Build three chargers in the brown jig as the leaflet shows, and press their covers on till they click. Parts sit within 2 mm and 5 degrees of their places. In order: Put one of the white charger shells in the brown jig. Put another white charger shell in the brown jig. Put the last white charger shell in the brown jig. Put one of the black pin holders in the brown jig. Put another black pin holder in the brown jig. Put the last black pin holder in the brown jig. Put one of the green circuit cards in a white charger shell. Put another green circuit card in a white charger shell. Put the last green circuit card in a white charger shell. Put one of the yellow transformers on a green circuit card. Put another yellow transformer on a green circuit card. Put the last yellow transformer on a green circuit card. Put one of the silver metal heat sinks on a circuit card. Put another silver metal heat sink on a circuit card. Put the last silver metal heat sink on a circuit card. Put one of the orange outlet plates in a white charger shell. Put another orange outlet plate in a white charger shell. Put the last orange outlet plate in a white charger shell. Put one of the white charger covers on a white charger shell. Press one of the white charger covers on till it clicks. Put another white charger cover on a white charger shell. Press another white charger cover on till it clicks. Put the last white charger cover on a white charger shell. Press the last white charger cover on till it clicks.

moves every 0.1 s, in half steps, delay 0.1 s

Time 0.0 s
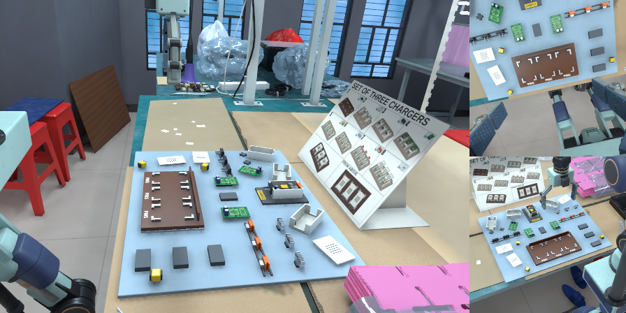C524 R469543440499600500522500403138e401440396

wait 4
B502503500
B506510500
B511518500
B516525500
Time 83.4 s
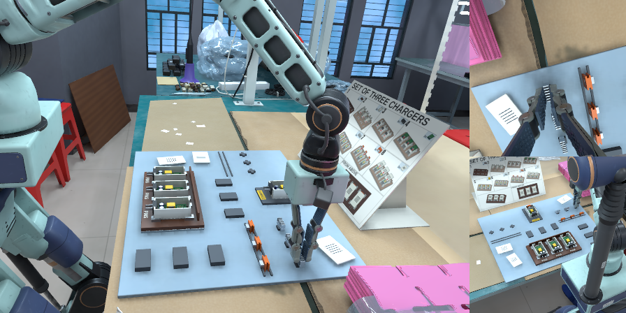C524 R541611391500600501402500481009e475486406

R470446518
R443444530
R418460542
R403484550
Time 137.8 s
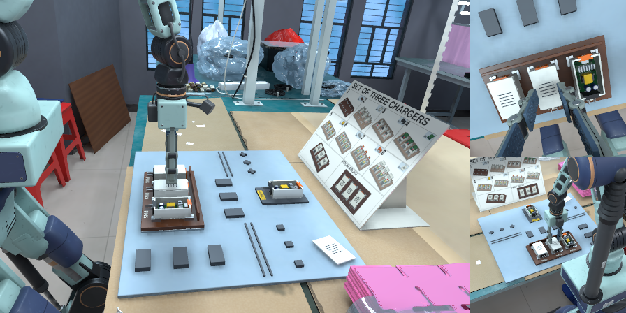C524 R469600442500600499519499402036e439450422

R542494482500512500528
R573496468500522500500
R597498456500530500500
R609500450500538500500
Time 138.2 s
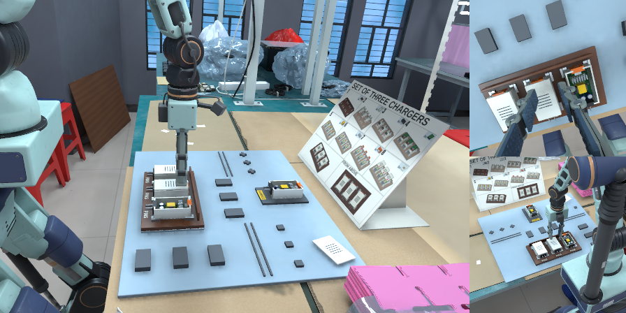C524 R481599437500600499508499400050e445453417

R613500448500544500500
R614500450500548500500
R615500449501550497500
R614500450501552497500
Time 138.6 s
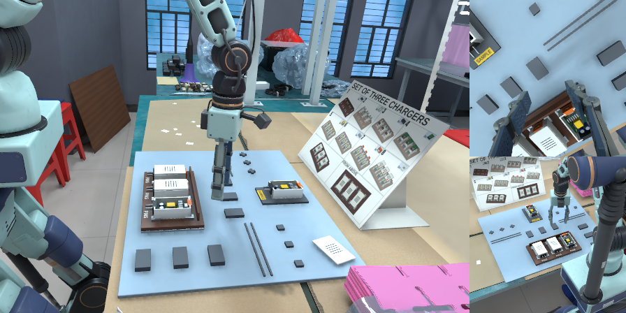C524 R503599428498600500479499402064e453459414

R614500450499552498500
R614500450499552498500
R613500448499552498500
R613500448499548498500
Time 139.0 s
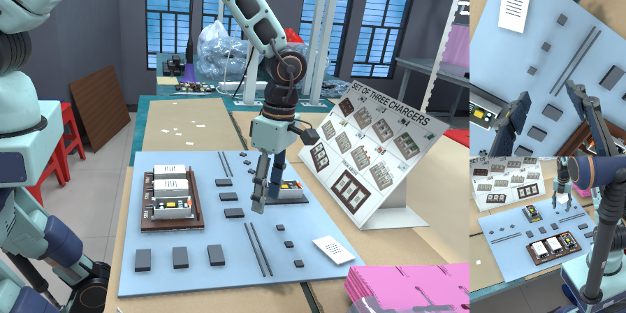C524 R527599417498600501443500418064e464470411

R612502451499544498500
R608512452499542498500
R599524456499536496500
R568538470499526496500
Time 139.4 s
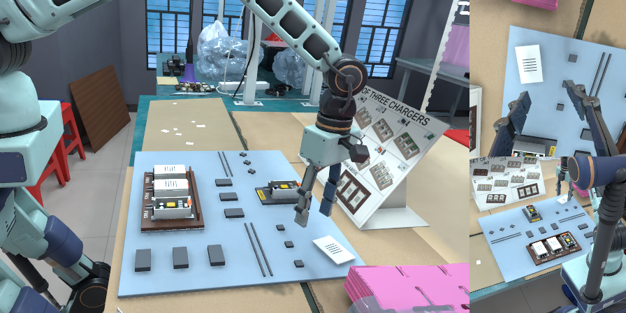C524 R551600407498600501418499442064e476487409

R532540488500514496500
R511526496500506496500
hold
hold
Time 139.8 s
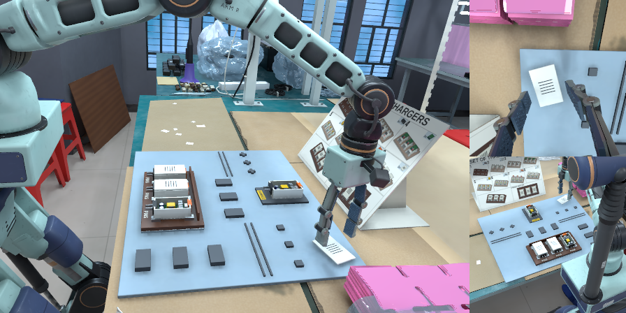C524 R561607403499600501411499454064e482500408

hold
R503512501
R503524501
R502530499
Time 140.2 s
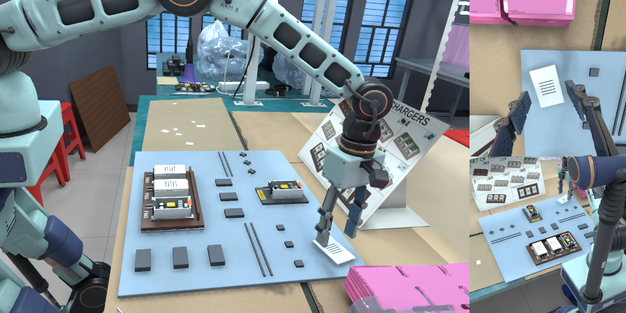C524 R561608403500600501411500454064e482501408

R502526499
R500520500
R500514500
R500508500
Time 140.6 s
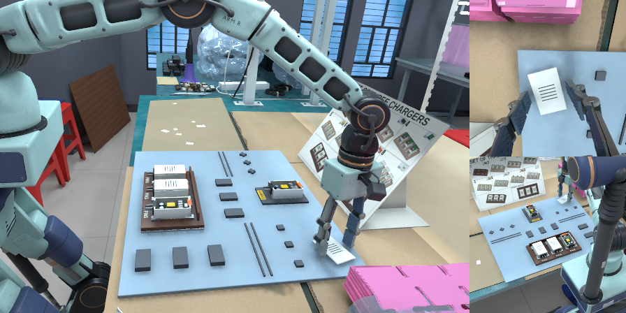C524 R561614403500600501411500454064e483505408

R500504500498500501479
hold
hold
hold
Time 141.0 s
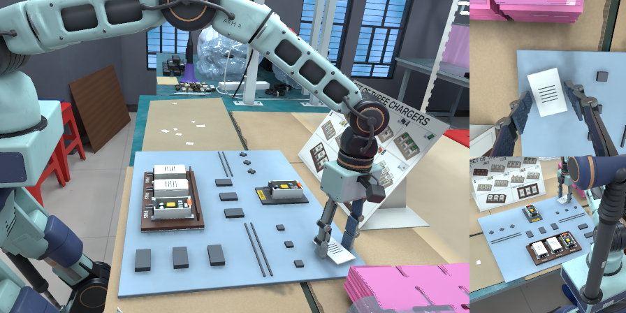C524 R561615403500600500411500453055e483505408

hold
hold
R500496500500500500492
R498478501
R493458503
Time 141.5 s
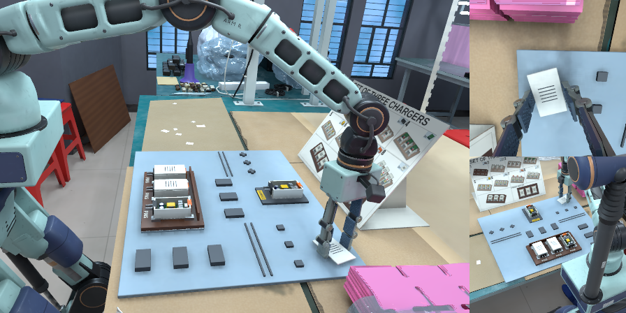C524 R561614403500600500411500454049e483505408

R465440509500494500500
R434438517501484502500e457398499
R408454522501472502500
R392482526501460502500
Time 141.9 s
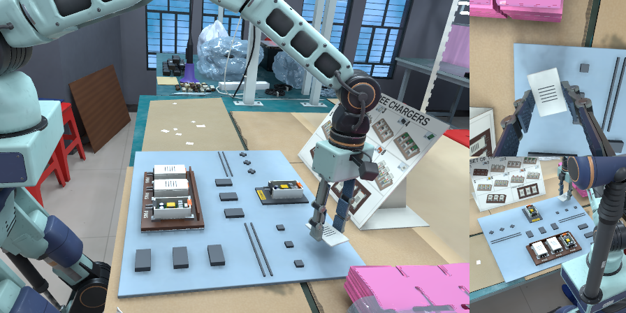C524 R554603405500600500414500449049e477490409

R385496529501450502500
R382500528499446503500
R384500527499444503500
R382502528500440504500
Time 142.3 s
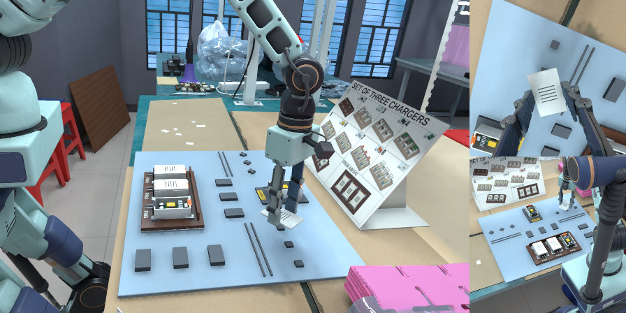C524 R529601410501600500437500423049e465471409

R380500529501438502500
R382502528501440502500
R382500528499444503500
R383500530499446503500
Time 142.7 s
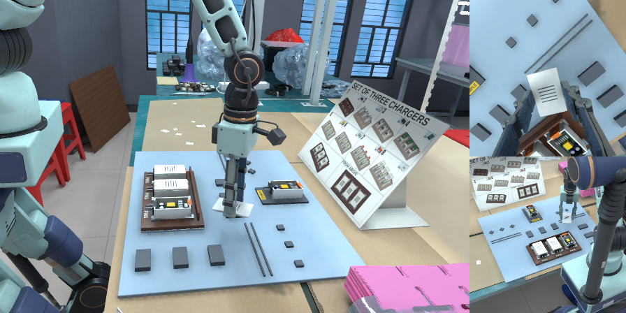C524 R504601416501600500477500403049e453459408

R387500528499452503500
R396502525499462503500
R425510518501476504500
R453514512501488504500
